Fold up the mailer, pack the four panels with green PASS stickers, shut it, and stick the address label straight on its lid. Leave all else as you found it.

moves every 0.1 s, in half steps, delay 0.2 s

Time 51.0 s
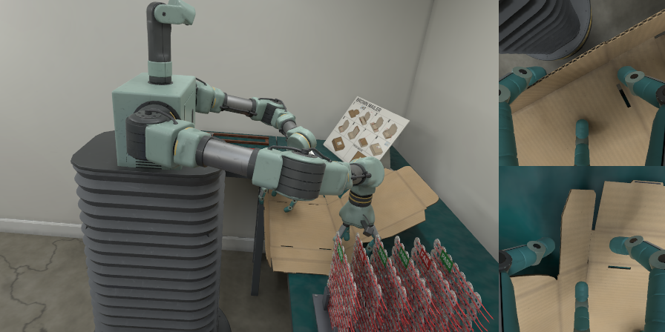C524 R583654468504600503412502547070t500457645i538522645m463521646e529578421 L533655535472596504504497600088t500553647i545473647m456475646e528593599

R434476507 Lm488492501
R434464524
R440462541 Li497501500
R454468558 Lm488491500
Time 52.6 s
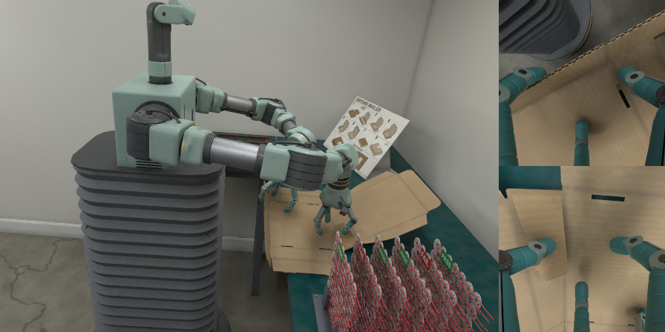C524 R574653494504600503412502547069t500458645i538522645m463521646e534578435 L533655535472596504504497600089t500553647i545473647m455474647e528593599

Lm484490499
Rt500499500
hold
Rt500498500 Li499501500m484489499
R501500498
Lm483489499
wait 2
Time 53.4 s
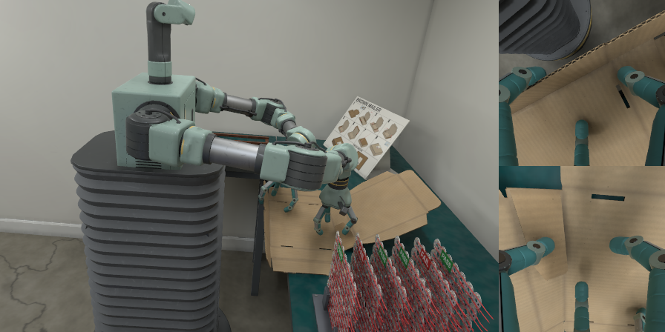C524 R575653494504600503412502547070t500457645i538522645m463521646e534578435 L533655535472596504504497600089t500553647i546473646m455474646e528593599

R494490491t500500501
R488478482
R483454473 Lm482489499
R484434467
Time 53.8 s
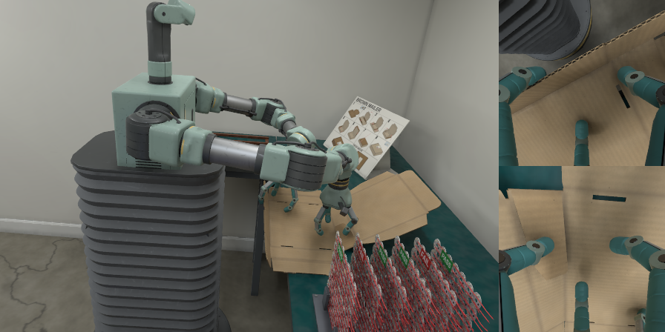C524 R574653493504600503412502547071t500456646i538522645m463521646e533577434 L533655535472596504504497600089t500553647i546473646m455474646e528593599

R482420465
R477422464500502500500t500500499
R460448477500504500500
R440478492500508500500
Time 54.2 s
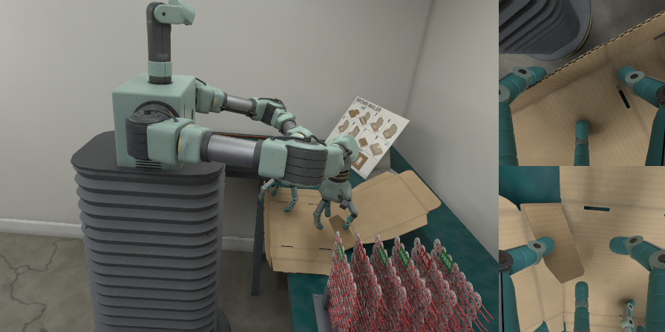C524 R571642488504600503412502547070t500457646i538522645m463521646e531569426 L533655535472596504504497600089t500553647i546473646m455474646e528593599

R424502502500508500500e490496474 Lm481488499
R421510504500508498500
R420512500500508498500
R417512497501508498500 Li499501501
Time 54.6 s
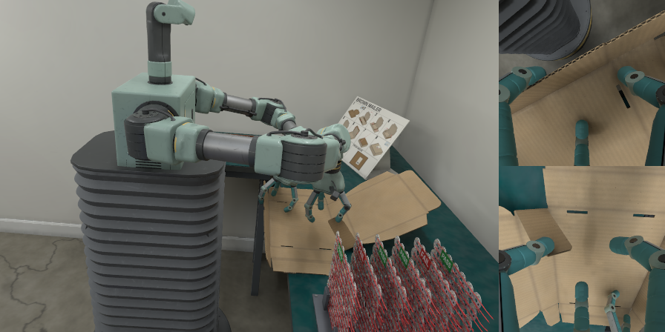C524 R561638486505600503414503550070t500457645i538522645m463521646e529567421 L533655535472596504504497600089t500553647i546474646m455474646e528593599

R412512486502508500500
R407514473502506500500
R405516446500502500500 Lm481488498
R405518428500498500500
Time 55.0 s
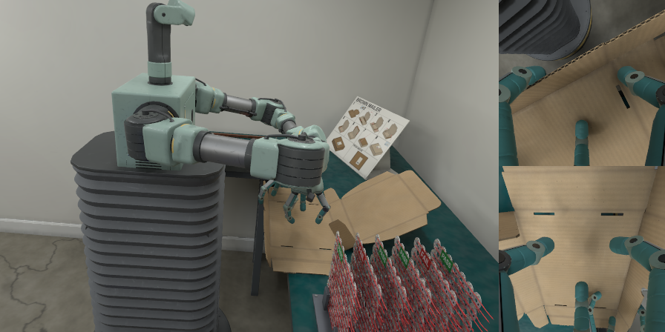C524 R546640485507600503416504554070t500457645i538522645m463521646e527569415 L533655535472596504504497600090t500553647i547473647m455474647e528593599

R417526419500496500500 Li497502499m480488498
R433538427500494502500
R460554452499496502500
R487558478
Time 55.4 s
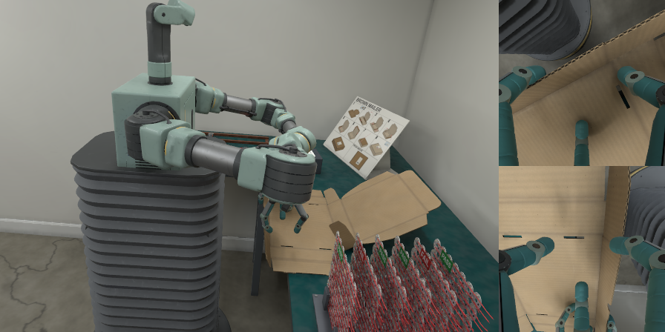C524 R531644474508600504416505554070t500457645i538522645m463521646e519572402 L533655535472596504504497600090t500553647i546474647m454474647e528593599

R524538496 Li498500500
R556508503 Lm481487498
R574482515
R577472531e530472540 Li499500500
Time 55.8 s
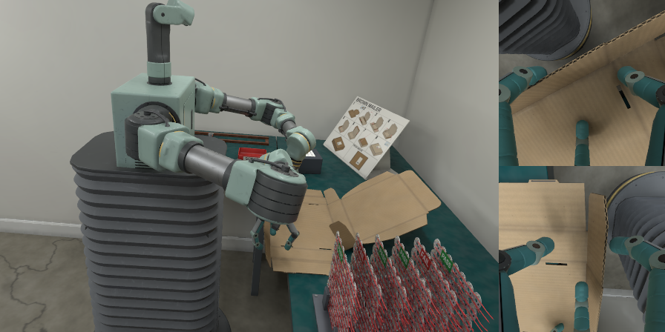C524 R529652469507600503415504553070t500457645i538522645m463521646e517577400 L533655535472596504504497600089t500553647i546474647m454474646e528593599

R565472557500494502500e541476562 Lm480487498e504500489
R549478577499488502500
R522486591499482506500i498498500
R496496596499480506500
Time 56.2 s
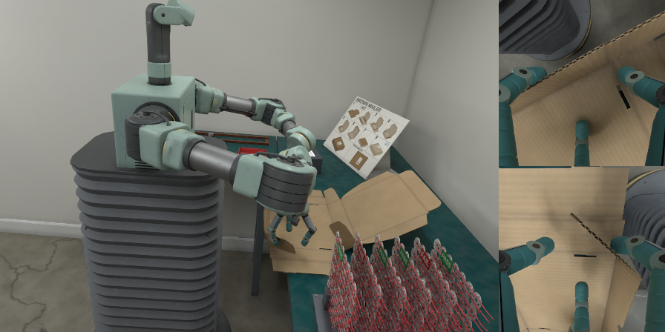C524 R542649475506600503414503551071t500457645i539522645m463521646e523573409 L533655535472596504504497600089t500553647i545474647m454474646e528592599

R466506590500478510500
R449512580500476510500
R449514555500482510500i498500500 Lm484490499
R464510531501488506500i498501500
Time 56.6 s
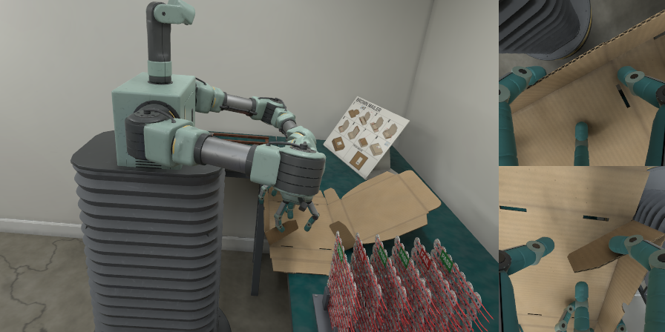C524 R541648492501600503408499540070t500457645i538520645m463521646e530574424 L533655535472596504504497600093t500553647i546474647m451471646e528592599

R482504512 Lm487492500
Lm489494500
Ri499501500 Lm491495500
Ri500502500 Lm493496500
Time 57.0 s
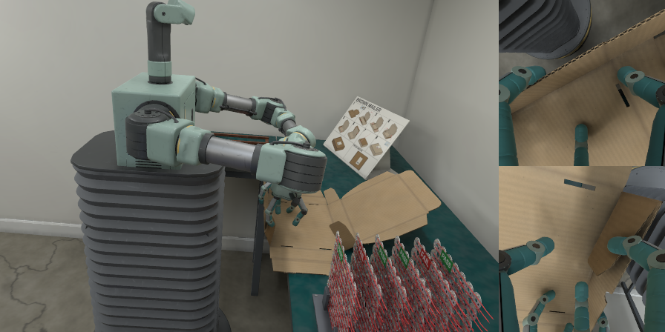C524 R535650498497600503406496533069t500457645i536520645m463521646e532576428 L533655535473596504504497600096t500553647i547474647m447469646e528592599

Lm496498501
Li497500500m497499501
Ri501501500 Lm499500501
L494514501m500501501
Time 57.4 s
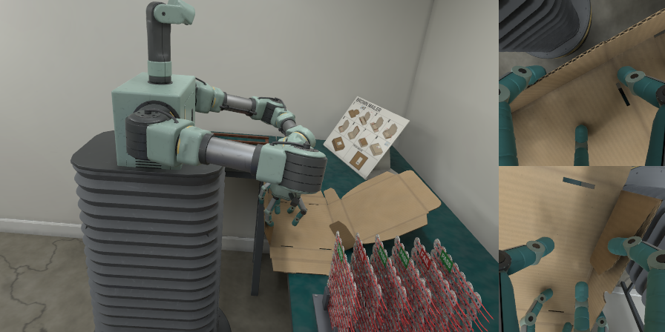C524 R535650498497600504406496533069t500457645i536521645m463521646e532576427 L534655535474596503504498600096t500553647i547474647m446468646e528592599

Li497499500m501502501
Lm502503501
R503498495t500506494i495497491m506497491 Li496499500m504504502
R510496489t500511490i491494487m510494487 Lm505504502
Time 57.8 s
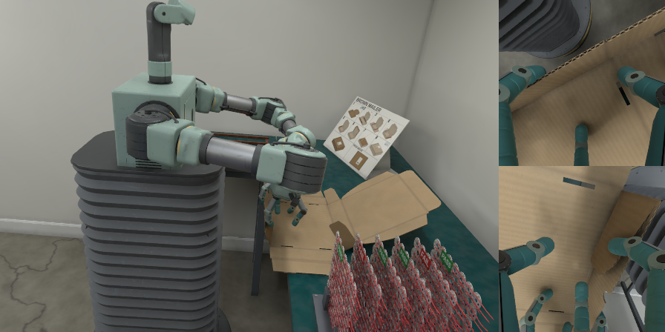C524 R535650498497600504406496533069t500457645i536521645m463521646e532576427 L534655535474596503504498600096t500553647i547474647m447469646e528592599

R522486480t500512489i491495489m509495489 Lm506505502
R530468472t500510496i494496499m506497499 Lm507506502
R530452460502498500500t500512495i485492495m515492495 Li495499500m508507502
R518442446503494497500t500518490i476486485m525486485 Lm509507502
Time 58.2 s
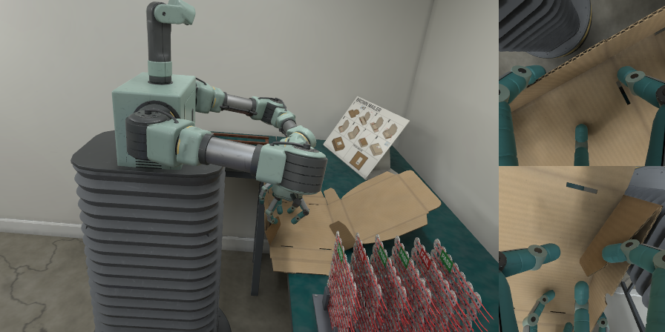C524 R537649495497600504406496533046t500469635i527516634m473515634e531574425 L534655534474596503505498600095t500553647i547474647m448469646e528592599

R499454428506486492500t500517486i476486477m525486477 L491512504504502509500m510508501
R479478410513478487500t500490503i512506503m489506503 L491512506504506509500m511508501
R468504399516470482500t500484507 L492512510502512510500i495499500m511509501
R463518396518466481500i518512511 L496512511502520508500m510508501
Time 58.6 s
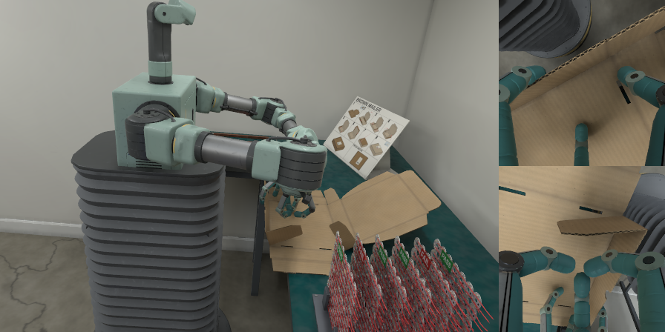C524 R540641486499600506404497529003t500488624i507502621m493502622e525568412 L534655534474596503505498600093t500553647i546473647m450471646e528592599

R465520404518466481500 L499512515500526508500
R471520410520466481500 L502510516497532507500
R475524420521466483500e393522402 L504510518497534507500i498502500m503502501
R483532428523466484500m499501500e394524416 L504510518496534507500i498503500m500501501
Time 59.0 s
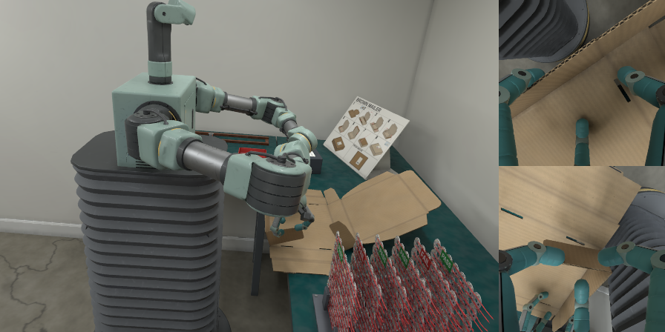C524 R535643468508598518401506509042t500470633i525515632m475514633e508572389 L535656535473596505518500598086t500553647i544471647m459477646e529591599

R488538439523468486500e404526434 L506510517496534507500m499499502
R492542450523472486500e419528451 L508510515496534507500i499504500m497498502
R494536465518478490500 L508510515497532507500i499504500m495497502
R497524478513486493500 L505510511497526507500i499505500m493496502
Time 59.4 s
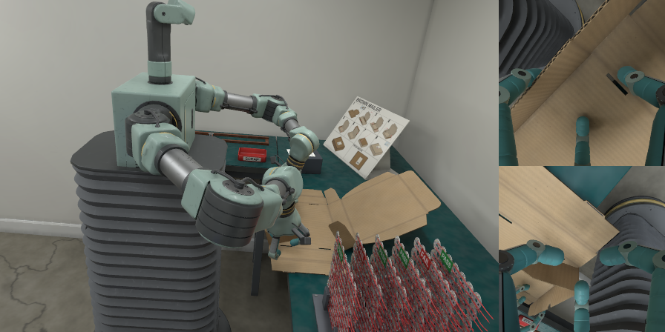C524 R532649456512593534402516491044t500470633i526515633m474515633e489577376 L536656538472596507537504593084t500553647i545471647m461478646e529588599

R498512490 L502510510499518504500m492495501
L500510508501510504500i498505500m490495501
Lm488495501
Lm487495501
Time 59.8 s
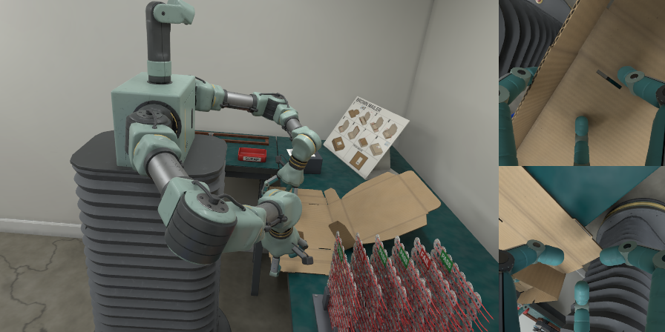C524 R531654452513590542404521484044t500470633i526515633m474515633e484578373 L538656539472596508550507586085t500553647i546472647m461476646e529587599

Li497505500m486495501
Lm485495501
Li497505500m484494501
Lm482494501
R499496504 Li497505500m481493500
Lm480493500
Li497505500m479493500
Lm478492500
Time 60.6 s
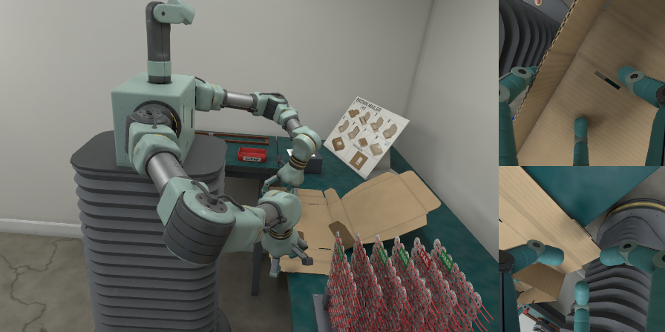C524 R531654452513590542404521484044t500470633i526515633m474515633e485578374 L538656539472596508550508586086t500553647i546473647m460475646e529587599

Lm477492500
Lm476492499
R500500502 Lm475491499
R500506502500498500500 Lm474491499
R499514502502498500500 Lm473491498
R498526500 Lm472491498
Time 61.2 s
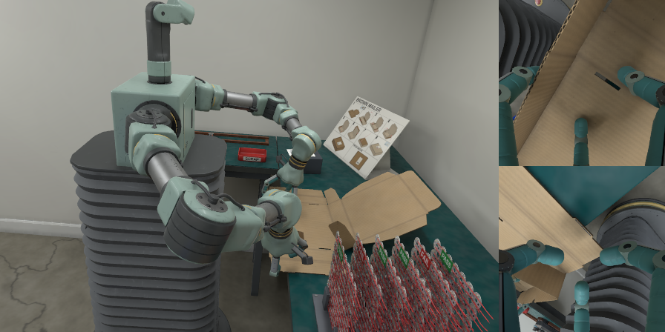C524 R531654452513590542404521484044t500470633i526515633m474515633e485579374 L537656539472596508551508586086t500553647i546474647m459475646e529587599

R496538501504500499500 Lm471490498
R497544503503498497500 L500510500m471490497
R493544506503498497500 Li498503499m472490497
R494530518 Lm473491497
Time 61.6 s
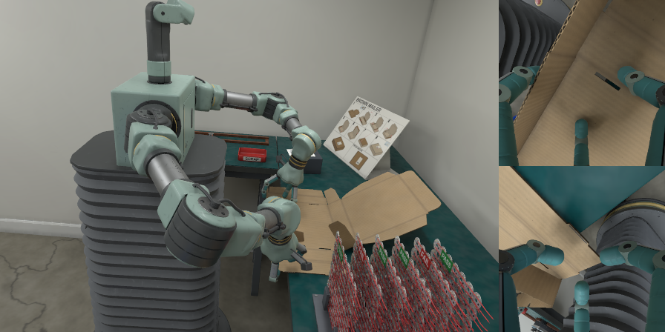C524 R531660453513589544404522484044t500470633i526515633m474515633e485582374 L538656539472596508551508586089t500553647i546475647m455474646e529587599

R495514530502500500500
R499502541
R502498545 Lm479493498
R504486536 Li497502500m481494499
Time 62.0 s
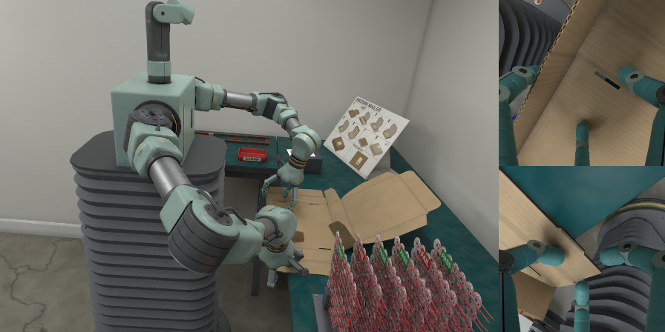C524 R530664456514588545404524483044t500471632i526515633m474515633e487585376 L538656539473596507551508586094t500553647i546475646m449472646e529587599

R507470523498500500500t500499501 Lm484495499
R511452514496500501500 Lm486496500
R516444515494500501500e528466512 Li497502500m489497500
R524440523490500502500 Lm491497501
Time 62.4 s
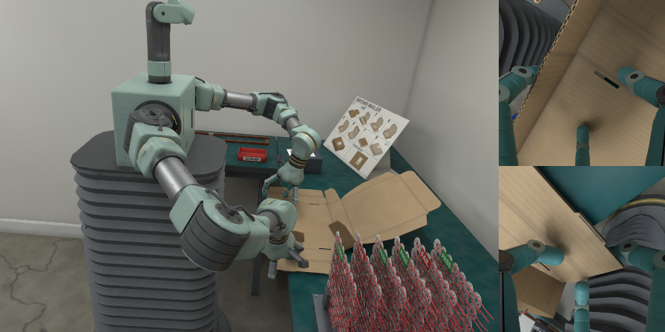C524 R531660461514589544404523483045t500470633i527516633m474515633e491584378 L538656539473596507551508586096t500553647i546474646m445470646e529587600

R532440531486500503500i499498499 Li497501500m492498501
R539442542484500504500i498497499 Lm494498501
R541446552482500504500i497497498 Li496501500m495499501
R539454561481500505500i496497498 Lm496499501
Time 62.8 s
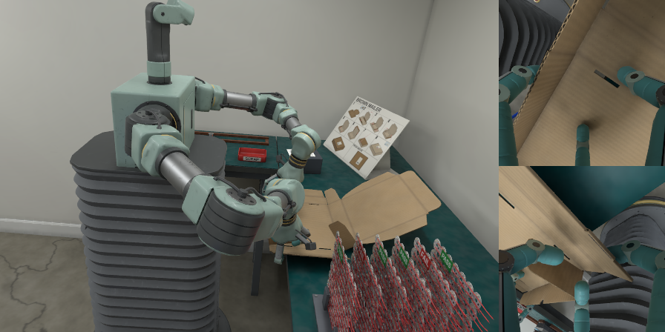C524 R536650465512592538404520482046t500470633i528517634m474515633e499578382 L538656539473596506551508586096t500553647i547474647m446471647e529587600

R540460566479500505500i496496498 Lm497500501
R539472571477500506500i495496498 Li495501500m499501501
R538482573477500506500 Lm500501501
R533494568477500506500 Lm501502501
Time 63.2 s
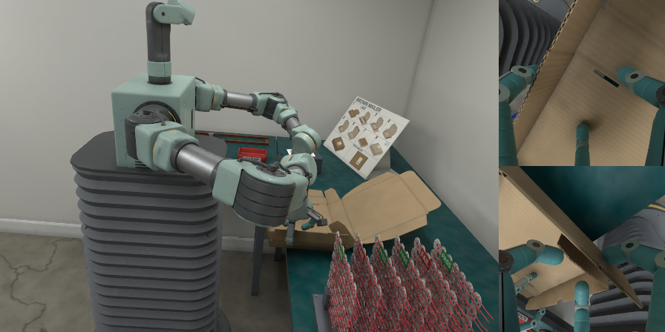C524 R543643475509596527403515480045t500470633i527516633m474515633e514571396 L538656539473596506551508586095t500553647i547474647m447471647e529587600

R527502561479500505500 Li494501500m503502501
R518514551484502504500 Lm504503501
R508522543490504502500 Li494501499m505503501
R503526530496508499500 Li493501499m506504501
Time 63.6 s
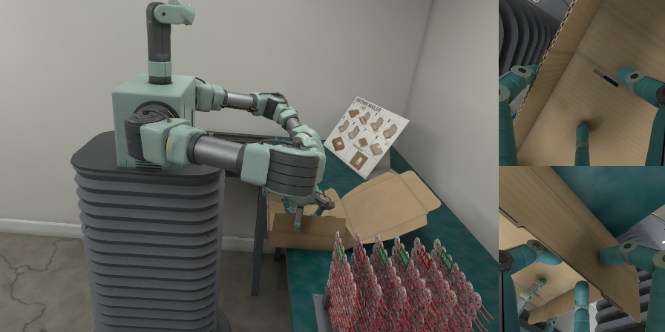C524 R548644485505599514403508479045t500470633i527516633m474515633e525568412 L538656539473596506551509586095t500553647i547474647m448471646e529587600

R501526520496508499500i495496499 Lm508504502
R501522512498506500500 Lm509504502
Ri495498501m503498499 Li491501500m511504502
Rt500502499i493498501m506497497 Lm512505502
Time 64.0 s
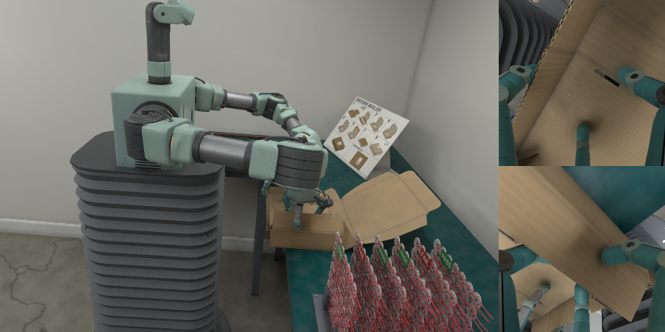C524 R549646489506599510402507482046t500469633i529515629m474515633e528569418 L538656539474596506551508586096t500553647i548474646m447472646e529587600

R501514504502502500500 Li490501500m513505502
Lm514506502
Ri493497502m501499500 Lm516506502
Ri494497502 Li489501500m514506501
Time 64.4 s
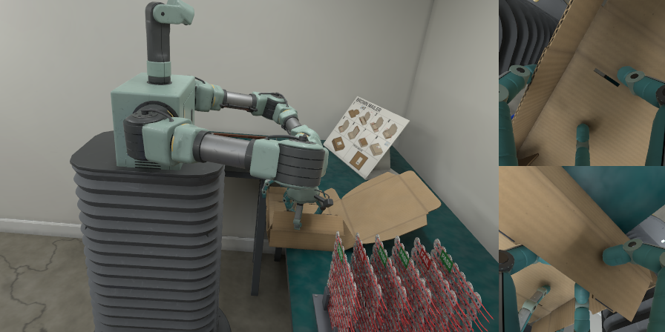C524 R549646489505599509402507482042t500470632i529516629m479512630e528568419 L538656539474596506551508586094t500553647i548473647m450472646e529587600

R501512506504512501500t500500503i496499505m497501504 Lm512506501
R505510505504524501500t500493511i502502512m490506511 Li489502499
R509508504504536501500t500487513i508505517m485509514e500512500 Lm505505501
R513510501504542499500i506506516m486508512 Lm502504500
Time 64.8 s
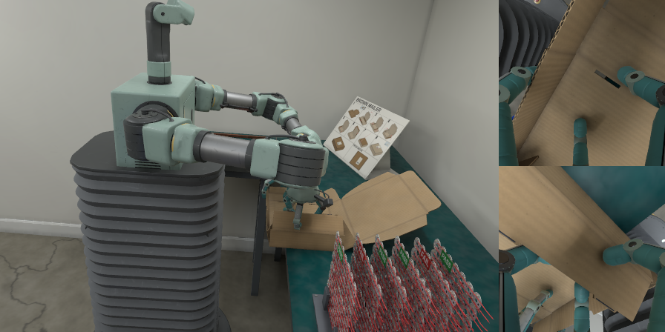C524 R549646489505599509401506487047t500469637i531516631m476514635e528568419 L538656539472596507551508586086t500553647i546473647m461474647e529587599

R516514500503546497500t500490504i504506512m491505506 Lm499503501
R516510500503546495500i500505508 Lm496502501
R515512501503546493500t500496499i499506507 Li493503500m494502501
R512514497503546493500t500491500i491501502m504498499 Lm492501501
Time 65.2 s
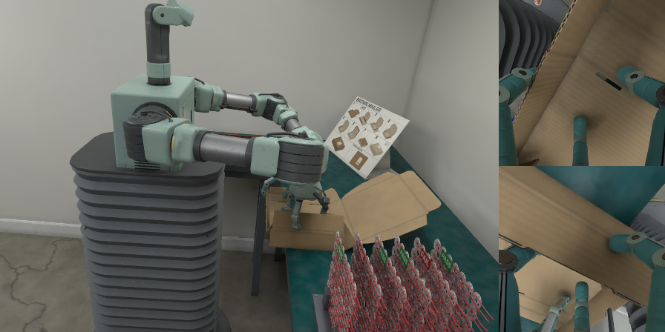C524 R551644489508599506401508512072t500457646i542520645m462522647e529567421 L537656539472596508551508586083t500553647i544473646m463476646e529588599

R511514495501546494500t500494501i472489492m522487493 Lm491501501
R513514493500546492500t500510500i457482481m535480484 Li493503500m489501501
R514506497498546492500i457484482m528484486 Lm487500501
R514502499496546491500t500516497i463488476m513493486 Li494502500m486497502
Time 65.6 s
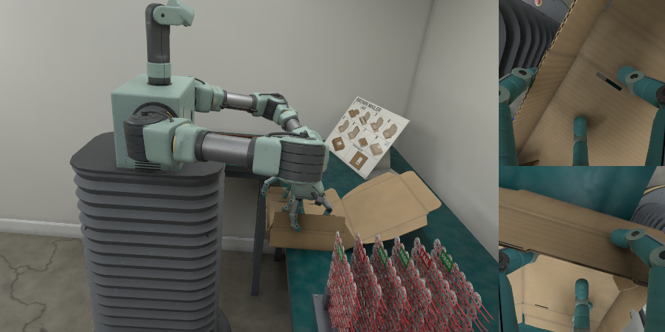C524 R553645487512599500408511536059t500453647i541514644m481511641e530568422 L538657539472596508551508586082t500553647i544474646m462478646e530587599

R510496498494550493500t500503499i473496479m496502492 Li496501500m485492502
R509494494494552491500t500492501i479501485m488507499 Li499501500m483490502
R510492491494556491500t500484502i483504491m485508504 Lm484485502
R511492487496558491500t500480503i484506495m488507505 Li502499500m485483502
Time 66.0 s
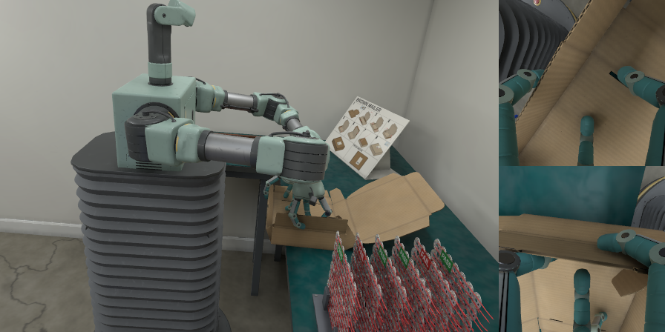C524 R555645487515599493418517554037t500470644i537505635m489506628e531568425 L538656540472596508550507586081t500553647i540475647m457485645e530587599

R513492485498562490500t500478502i483508495m491505503 Li504498500m488482501
R514492480500564490500t500478502i481509496m494504502 Li505498500m492482501
R513492478502566491500t500478501i480509497m496503501 Lm496483501
R513492476506568492500t500477501i480509497m497502501 Lm501485501
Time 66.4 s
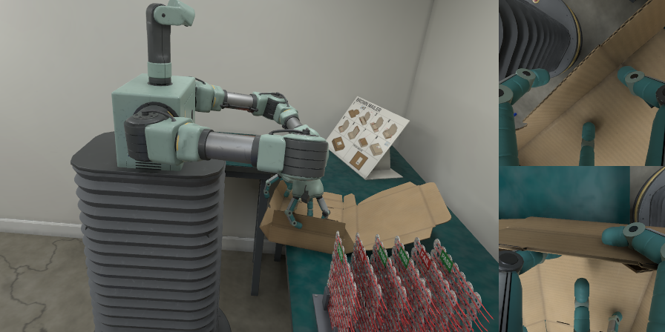C524 R555644485517598487432522571054t500468645i546506634m477513632e531568427 L539656539474596507550507586094t500554647i543474647m443478646e529587599

R512494474509572494500i478509498 Lt500496500i497502500m508496502
R514496474509574496500i478509499m498501501 Lt500492500i493505500m516504502
R512496474510574500500t500477501 Lt500491499i492505499m519508501
R510498475509572504500i478509499 Lt500493499i493504499m519508501
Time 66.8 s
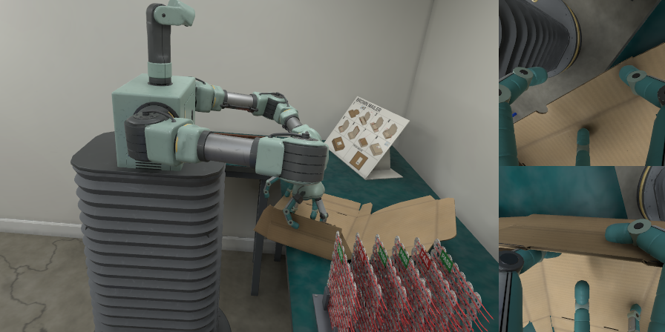C524 R555644482516598486452520586060t500464646i548506633m474515633e530570424 L539656539474596507550507586096t500552647i542476647m441469645e529587599

R508502473512572507500t500484501i475508498m501499500 Lt500504500i507496500m515504501
R503506470513574511500t500495499i465503493m510494495 Lm517501502
R499506471520572516500t500510496i457497484m520488487 Lm509499502
R495506470525574519500t500519492i450494476m525485481 Li503498500m508495503
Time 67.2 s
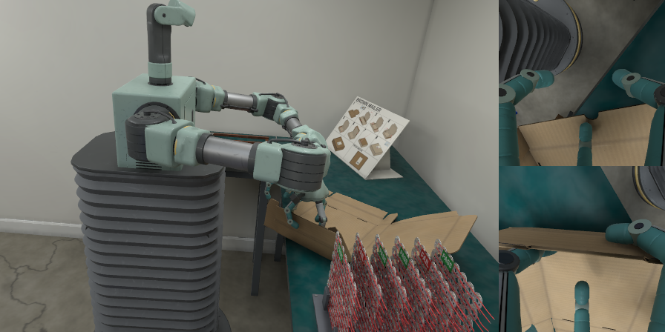C524 R556644480512599489471514595060t500464646i549505632m475514633e529573421 L539656539474596507550508586086t500551646i543475646m451479644e529587600

R496510476534566521500t500505497i458498483m514492491 Lt500501500
R491510481541546517500t500489504i471501490m499501504 Lm499493502
R492514483546534514500t500474510i481507496m487508512 Lm496493501
R489514486546526512500t500466511i488511499m484509511 Lm494492501
